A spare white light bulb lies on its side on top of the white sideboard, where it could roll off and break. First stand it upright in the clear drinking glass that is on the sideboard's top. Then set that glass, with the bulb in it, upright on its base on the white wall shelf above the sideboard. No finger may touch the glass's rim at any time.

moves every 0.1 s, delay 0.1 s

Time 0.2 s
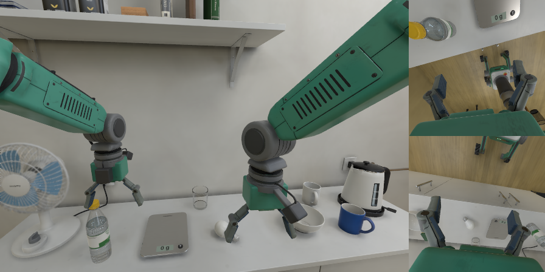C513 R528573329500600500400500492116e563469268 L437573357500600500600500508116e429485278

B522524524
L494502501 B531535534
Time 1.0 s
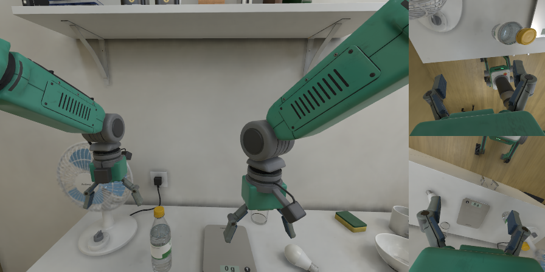C513 R528573329501600500400501492116e567469266 L438574357501600500600499508116e432485277

hold
hold
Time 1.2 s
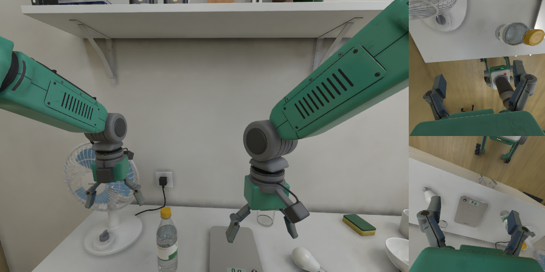C513 R530573329501600500400501492116e567469268 L439573357501600500600499508116e432485278

hold
hold
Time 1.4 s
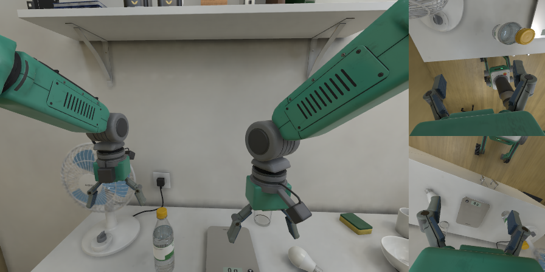C513 R529573329500600500400500492116e564469269 L439573357500600500600500508116e430485279

hold
hold
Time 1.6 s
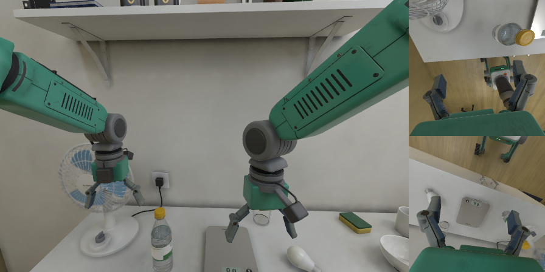C513 R528573329500600500400500492116e563469268 L437573357500600500600500508116e428485278

hold
hold
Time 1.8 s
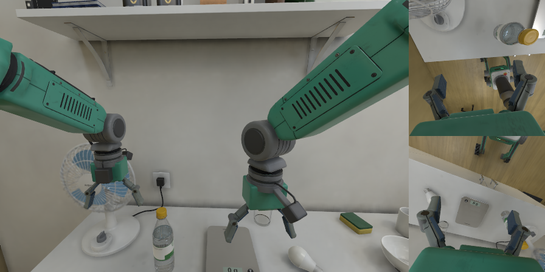C513 R528573329500600500400500492116e563469269 L437573357500600500600500508116e429485278

hold
B500500500
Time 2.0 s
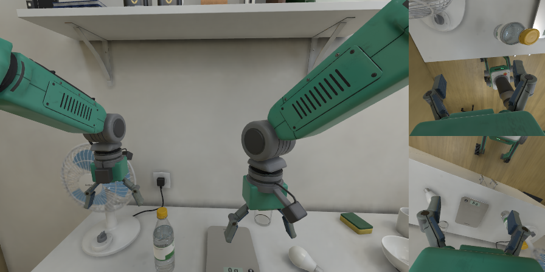C513 R528573329500600500400500492116e563469268 L437573357500600500600500508116e429485278

R501500501500502500500
R502502505500507501500
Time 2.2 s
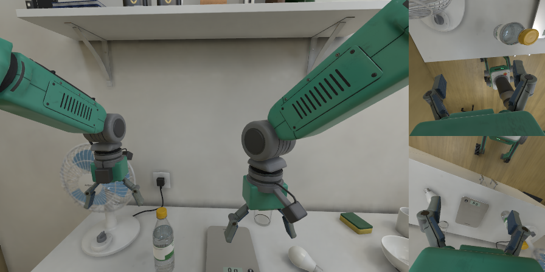C513 R528573329500600500400500492116e563469269 L437573357500600500600500508116e429485278

R504504510499514501500e502507513
R507507516499520502500e504510518
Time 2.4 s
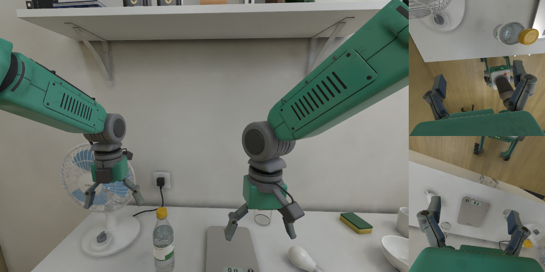C513 R528574331499600500400499499116e563470269 L437573357500600500600500508116e429485278

R510511520499526502500e503513521
R514514524499531502500e502515523
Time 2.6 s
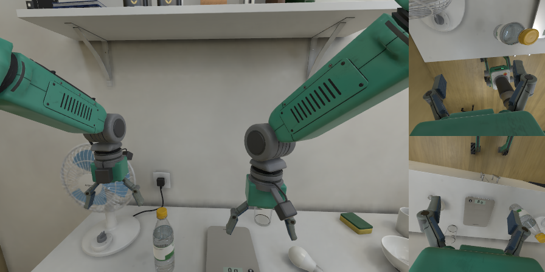C513 R531577336497600499402498521116e564473275 L437573357500600500600500508116e429485278

R517517527498536502500e503518526
R520520531498540502500e504521528
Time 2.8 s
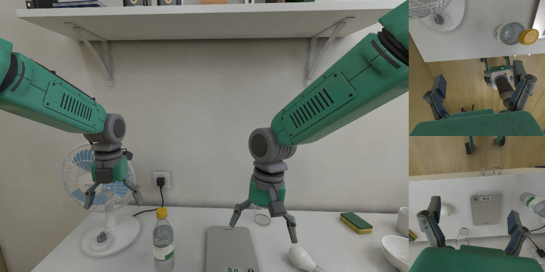C513 R533579340496600498408497539116e564474277 L437573357500600500600500508116e429485278

R524523532498543501500e504524529
R527526532498545500500e504526529
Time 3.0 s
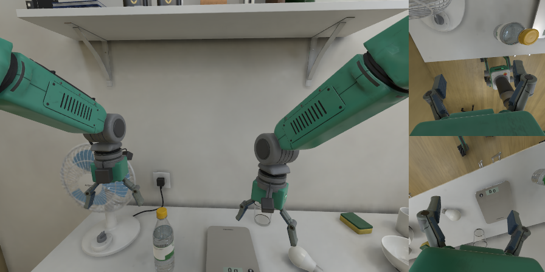C513 R537584347494600497424497565116e565478282 L437573357500600500600500508116e429485278

R530528531498547499500e504528529
R533529529498547499500e505529528
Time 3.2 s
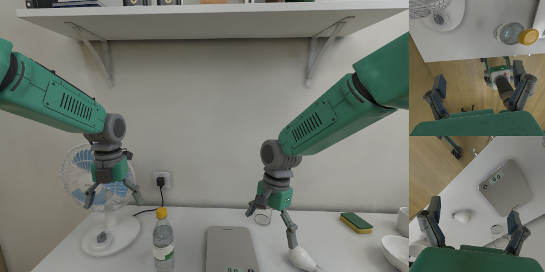C513 R545592356494600497458500591116e567486291 L437573357500600500600500508116e429485278

R534529527498546498500e505530526
R535529524499544497500e504530524
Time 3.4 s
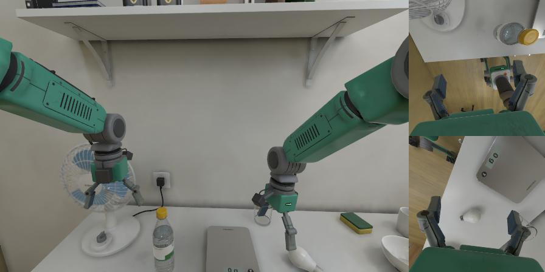C513 R551597361493600497483501599116e567489294 L437573357500600500600500508116e429485278

R534528521500541497500e504529521
R532526517500537497500e504528518
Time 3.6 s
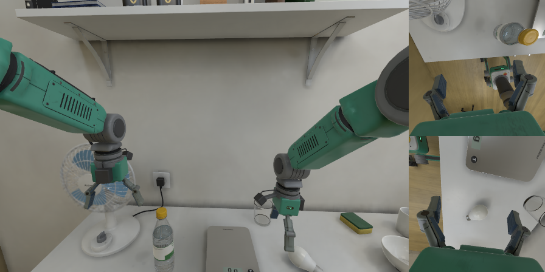C513 R558604366495600498515503599116e568495298 L437573357500600500600500508116e429485278

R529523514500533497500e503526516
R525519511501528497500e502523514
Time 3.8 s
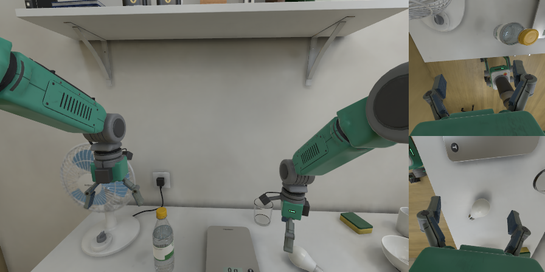C513 R565609370496600498541503591116e569501302 L437573357500600500600500508116e428485278

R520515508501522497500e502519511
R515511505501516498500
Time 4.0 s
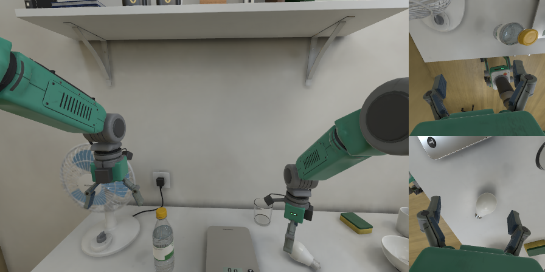C513 R570614372498600499558501581116e570505305 L437573357500600500600500508116e428485278

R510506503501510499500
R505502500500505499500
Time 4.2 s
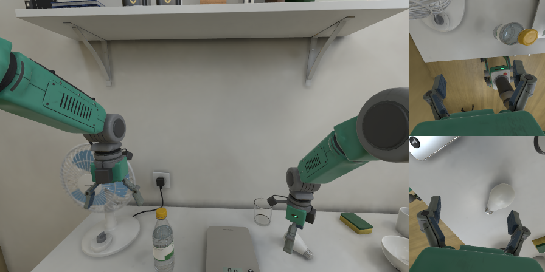C513 R573616373499600500567501575116e570508306 L437573357500600500600500508116e428485278

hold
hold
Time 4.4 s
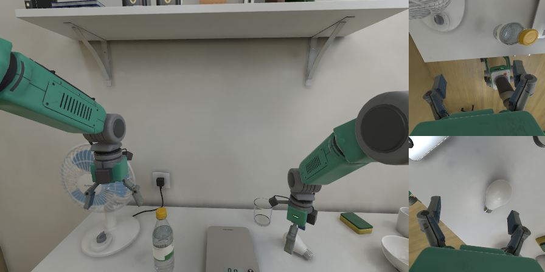C513 R574617373500600499569500573116e571509307 L437573357500600500600500508116e428485278

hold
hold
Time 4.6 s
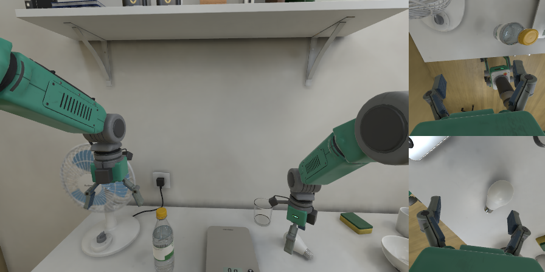C513 R574617373500600499568500573116e570509307 L437573357500600500600500508116e428485278

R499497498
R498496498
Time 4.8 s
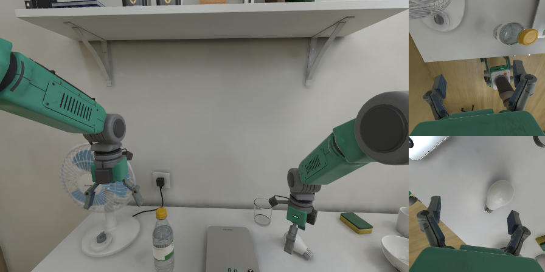C513 R574617373500600500568500573116e570509307 L437573357500600500600500508116e428485278

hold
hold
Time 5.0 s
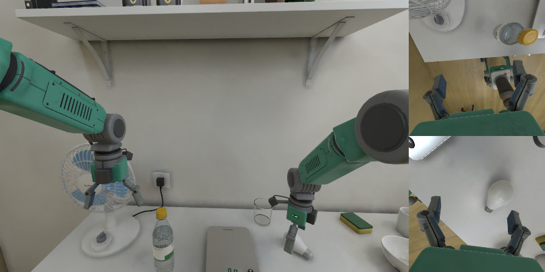C513 R574616373500600500568500573116e570508306 L437573357500600500600500508116e428485278

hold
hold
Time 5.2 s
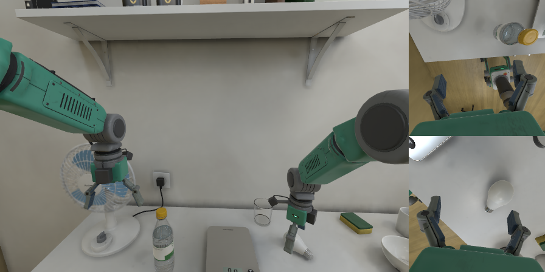C513 R574616373500600500568500573116e570508306 L437573357500600500600500508116e428485278

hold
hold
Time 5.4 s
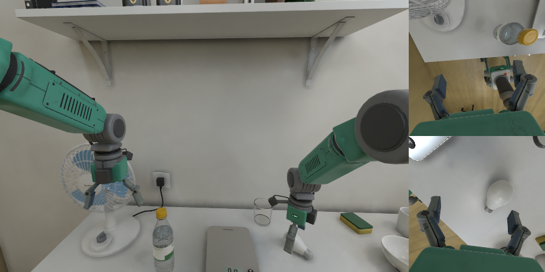C513 R574616373500600500568500573116e570508306 L437573357500600500600500508116e428485278

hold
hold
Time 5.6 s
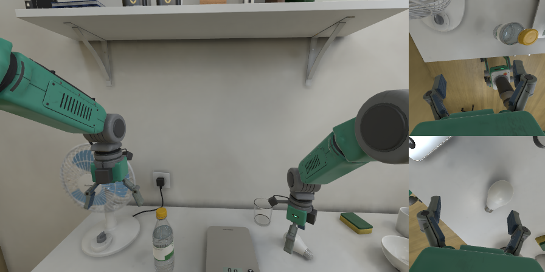C513 R574616373500600500568500573116e570508306 L437573357500600500600500508116e428485278

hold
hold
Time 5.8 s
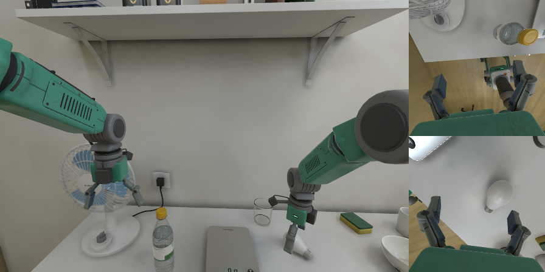C513 R574616373500600500568500573116e570508306 L437573357500600500600500508116e428485278

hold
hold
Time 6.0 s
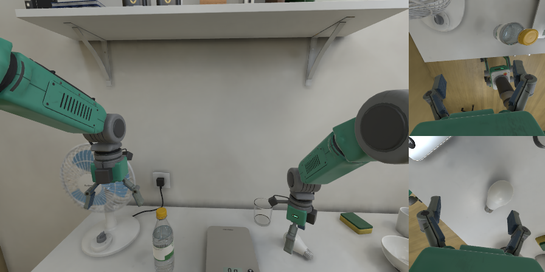C513 R574616373500600500568500573116e570508306 L437573357500600500600500508116e428485278

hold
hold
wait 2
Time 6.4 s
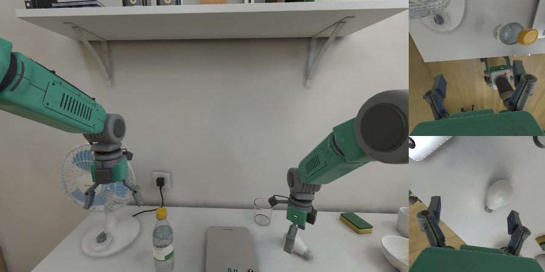C513 R574616373500600500568500573116e570508306 L437573357500600500600500508116e428485278

hold
R501497504501502500472
R502495512501503500500
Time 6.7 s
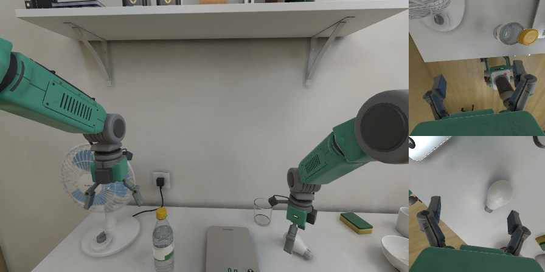C513 R574616373500600500569500573116e570508306 L437573357500600500600500508116e428485278

R504492524500506500500
R506493533500508500500 L499499499
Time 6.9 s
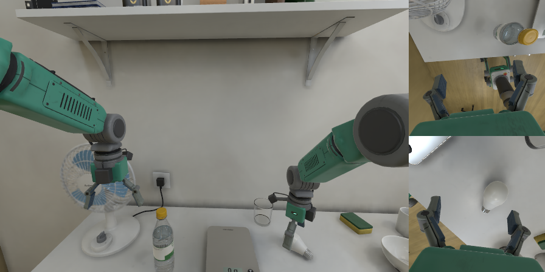C513 R574615377500600500571500571116e570510307 L437573357500600500600500508116e428485278

R506504533501507500500
R505518525501506500500
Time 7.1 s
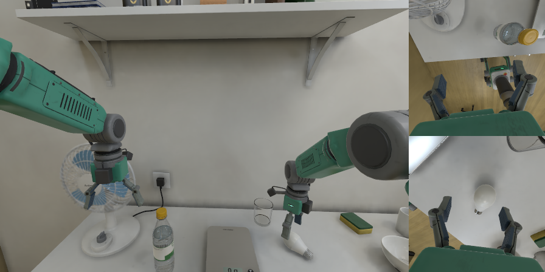C513 R576614385500600500575500566088e570516310 L437573357500600500600500508116e428485278

R503529513
R501533503
